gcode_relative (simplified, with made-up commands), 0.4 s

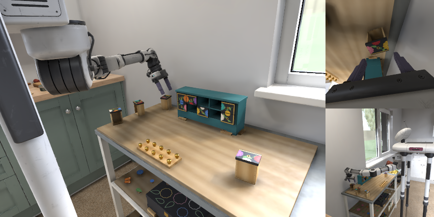R 830 264 133, 11 -41 -91, 97 24 2, 76. Base. Camera 99 -490 427, 63 69 -36, 71 -70 -8

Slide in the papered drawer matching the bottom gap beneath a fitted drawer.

G91 G1 X1.0 Y2.3 Z-3.5 A-0.1 B0.9 C1.3 S75.8
